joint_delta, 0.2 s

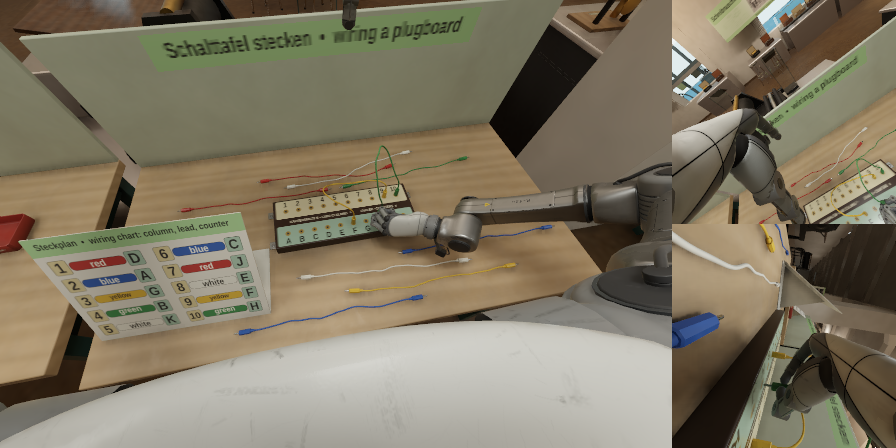R joints 37 70 -86 101 -124 -29 117, 504 -216 868, 86 24 -44, -19 97 17, 0, tips 18 39 122, 19 61 124, 7 48 68, -11 47 60. L joints 117 32 -69 84 -98 94 -103, 552 -106 1361, 0 0 -100, -100 0 0, 73, tips 9 10 133, 16 -112 134, 6 -47 80, -11 -44 71. Torso joints 814. Base. Head -10 59. Camera 122 -15 1497, 50 -9 -86, -18 -98 0

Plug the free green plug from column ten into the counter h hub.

R498495500494499499499500t498506498i501494498m500500500r500500500 L500500500500500500500501t500500500i500500501m500499500r500500500 B500500500
